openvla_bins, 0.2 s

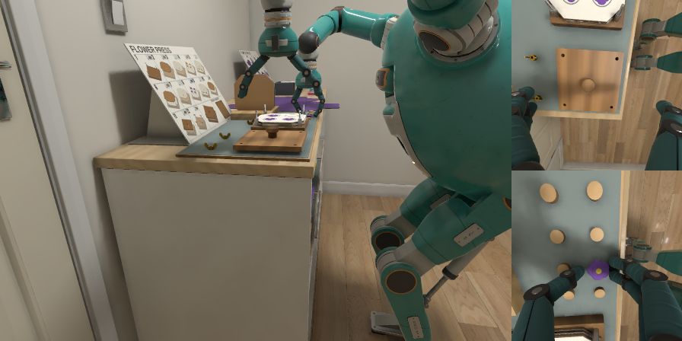R 191 -210 1121, 6 94 34, 97 2 -23, 35, tips 0 -26 145, 12 26 147, -12 26 147. L 56 -180 736, 6 91 42, 97 4 -22, 126, tips 0 91 135, 12 -90 136, -12 -90 136. Base. Camera 1016, -4 -94 -34

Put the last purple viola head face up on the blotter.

128 128 128 128 128 128 59 128 132 128 128 124 128 128 125 128 128 128 128 128 128 128 255 128 128 128 128 128 128 128 128 128 128 128 128
